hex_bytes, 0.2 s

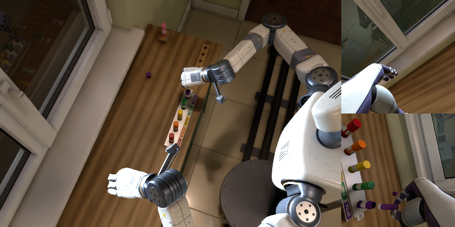R 80 1236 690, -10 88 46, -98 -1 -19, 2, tips 15 34 124, 16 58 125, 7 45 63, -10 42 56, -22 42 51. L -97 972 204, 0 100 0, 94 0 -33, 96, tips 15 12 123, 21 -106 124, 4 -106 125, -13 -107 122, -28 -104 102. Base. Camera 2144, 1 92 40, 100 -1 0

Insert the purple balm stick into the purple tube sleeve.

8457F27FE800800800FFF800800800800800800800800800800800800800800800800800800800800800000800800800800800800800800800800800800800800800800800800
